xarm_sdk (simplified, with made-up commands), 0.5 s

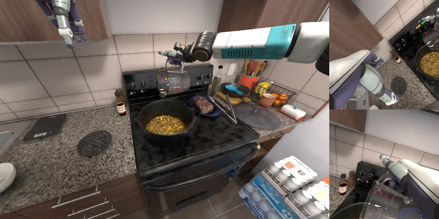R 671 -220 1295, 37 41 -83, 93 -12 35, 0, tips 65 96 80, 21 31 64, 5 27 57, -11 25 49, -26 32 61. L 516 81 1444, 0 0 -100, -100 0 0, 93, tips 15 10 122, 21 -103 119, 4 -105 123, -13 -106 119, -28 -102 98. Camera 114 -27 1476, 76 -25 -60, -31 -95 0
right.set_servo_cartesian([671.0, -220.0, 1294.9, 156.9, -25.3, 92.7])
right.set_gripper_position(0)
right.move_thumb(64.7, 95.7, 79.6)
right.move_index(21.4, 31.2, 63.6)
right.move_middle(5.2, 27.2, 57.0)
right.move_ring(-11.0, 24.6, 49.3)
right.move_little(-26.2, 31.6, 61.0)
left.set_servo_cartesian([515.8, 80.7, 1444.5, 179.9, 0.0, -90.0])
left.set_gripper_position(850)
left.move_thumb(15.0, 9.7, 122.0)
left.move_index(21.2, -103.4, 119.1)
left.move_middle(4.0, -104.9, 122.9)
left.move_ring(-12.5, -105.6, 119.4)
left.move_little(-28.4, -101.5, 98.4)

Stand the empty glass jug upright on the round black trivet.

right.set_servo_cartesian([667.3, -176.5, 1332.3, 157.2, -45.9, 98.8])
right.move_thumb(64.5, 95.7, 79.6)
right.move_index(22.3, 33.0, 59.3)
right.move_middle(5.2, 30.1, 53.7)
right.move_ring(-11.2, 27.2, 47.7)
right.move_little(-27.2, 32.0, 58.6)
left.set_servo_cartesian([515.2, 81.6, 1444.6, 179.9, -0.1, -90.0])
